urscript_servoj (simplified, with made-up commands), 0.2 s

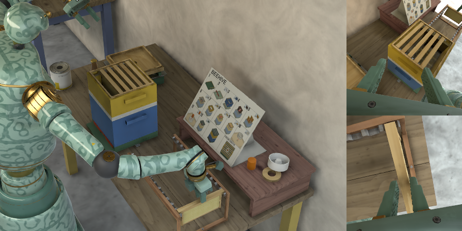R joints 48 71 -39 66 104 -89 14, 481 -620 173, 16 0 -99, 0 -100 0, 20. L joints 86 78 -54 118 135 -74 0, 476 250 458, 38 -66 -64, -87 -50 0, 62. Torso joints 271. Base. Camera -294 -1726 1664, 39 66 -64, 86 -51 0
right: servoj([0.8352, 1.2445, -0.6821, 1.1457, 1.8233, -1.5538, 0.2405])
right: rq_move(208)
left: servoj([1.4970, 1.3614, -0.9501, 2.0665, 2.3558, -1.2926, 0.0055])
left: rq_move(111)
set_torso([0.271])
set_base([0.000, 0.000, 0.0000])

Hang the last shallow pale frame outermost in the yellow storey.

right: servoj([0.8162, 1.2339, -0.6836, 1.1352, 1.8074, -1.5205, 0.2243])
set_base([0.000, 0.000, 0.0001])
